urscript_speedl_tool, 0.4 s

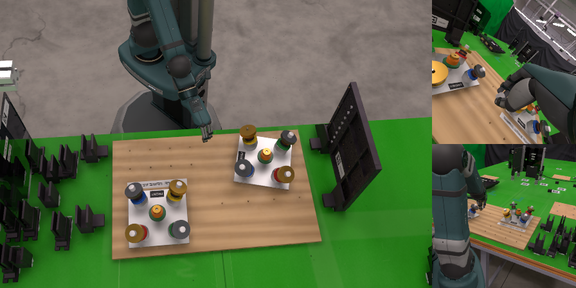R 38 1292 737, 18 95 -25, 34 -30 -89, 10, tips 14 33 124, 21 57 125, 4 58 125. Base. Camera 1448, 5 88 48, 100 -6 0

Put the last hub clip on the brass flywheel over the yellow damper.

speedl(in_tool([0.219, -0.041, 0.003, -0.19, 0.02, -0.66]), a=5)
rq_move(255)
set_thumb([0.000, 0.000, 0.000])
set_index([0.000, 0.000, 0.000])
set_middle([0.000, 0.000, 0.000])
set_base([0.000, 0.000, 0.000])
